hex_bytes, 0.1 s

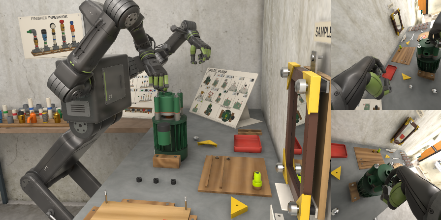R -31 229 1154, 0 100 0, 48 0 -88, 2, tips 18 35 106, 19 58 108, 6 45 63, -10 42 56, -22 42 51. L 143 149 1368, -9 97 -24, -57 15 81, 8, tips 18 -30 106, 18 -64 108, 6 -44 74, -10 -40 66, -22 -39 60. Base. Camera 487, -1 25 97, 100 5 0

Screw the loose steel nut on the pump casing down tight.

8027FC8007FF800A54FFF7FC7E980A7F4818808800800800800800800800800800800800800800800800E8E800800800800800800800800800800800800800800800800800800
